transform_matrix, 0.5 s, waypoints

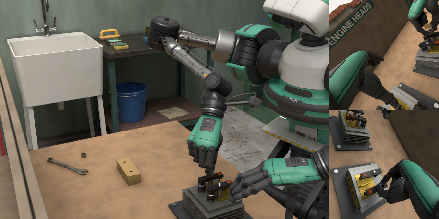R 432 -26 916, 0 0 -100, 89 46 0, 2, tips 15 34 124, 16 58 125, 7 44 67, -9 40 59, -21 39 53. L 503 189 965, 24 -25 -94, -57 75 -35, 96, tips 15 12 123, 21 -106 124, 4 -106 125, -13 -107 122, -28 -104 102. Base. Camera 1060 577 1441, -58 -72 -38, -78 63 -2
right matrix: -0.463 0.887 0.000 0.432 0.887 0.463 0.002 -0.026 0.002 0.001 -1.000 0.916; gripper: 0.002; thumb: 0.015 0.034 0.124; index: 0.016 0.058 0.125; middle: 0.007 0.044 0.067; ring: -0.009 0.040 0.059; little: -0.021 0.039 0.053
left matrix: -0.788 -0.568 0.239 0.503 -0.615 0.746 -0.255 0.189 -0.033 -0.348 -0.937 0.965; gripper: 0.096; thumb: 0.015 0.012 0.123; index: 0.021 -0.106 0.124; middle: 0.004 -0.106 0.125; ring: -0.013 -0.107 0.122; little: -0.028 -0.104 0.102
base: 0.000 0.000 0.000

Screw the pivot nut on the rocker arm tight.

right matrix: 0.588 0.809 0.001 0.432 0.809 -0.588 0.001 -0.028 0.001 0.000 -1.000 0.917; gripper: 0.000; thumb: 0.016 0.045 0.120; index: 0.017 0.047 0.121; middle: 0.007 0.045 0.063; ring: -0.010 0.041 0.057; little: -0.021 0.041 0.051
left matrix: -0.788 -0.567 0.239 0.503 -0.615 0.746 -0.255 0.189 -0.034 -0.348 -0.937 0.965
